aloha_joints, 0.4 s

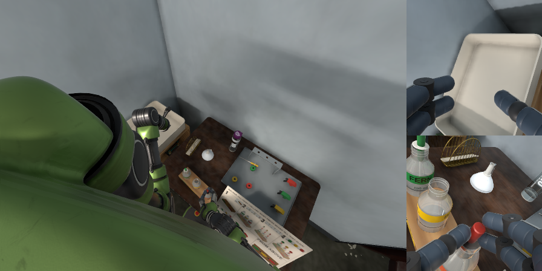R joints -74 -27 100 13 -26 74, 245 98 163, 72 46 -52, 68 -60 42, 8, tips 0 -12 145, 12 17 146, -12 10 147. L joints 40 -10 137 18 -106 46, 398 481 411, 46 63 -63, 14 -75 -65, 40, tips 0 29 145, 12 -28 146, -12 -27 147. Torso joints 803. Base. Camera 90 35 1043, 45 26 -86, 50 -87 0
[0.703, -0.172, 2.398, 0.306, -1.849, 0.799, 0.31, 0.000, 0.029, 0.145, 0.012, -0.028, 0.146, -0.012, -0.027, 0.147, -1.286, -0.470, 1.749, 0.220, -0.455, 1.299, 0.07, 0.000, -0.012, 0.145, 0.012, 0.017, 0.146, -0.012, 0.010, 0.147, 0.803, 0.000, 0.000, 0.000]

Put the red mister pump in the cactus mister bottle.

[0.703, -0.172, 2.398, 0.306, -1.849, 0.799, 0.32, 0.000, 0.029, 0.145, 0.012, -0.028, 0.146, -0.012, -0.028, 0.146, -1.286, -0.467, 1.737, 0.227, -0.447, 1.293, 0.12, 0.000, -0.016, 0.144, 0.012, 0.021, 0.146, -0.012, 0.014, 0.146, 0.803, 0.000, 0.000, 0.000]
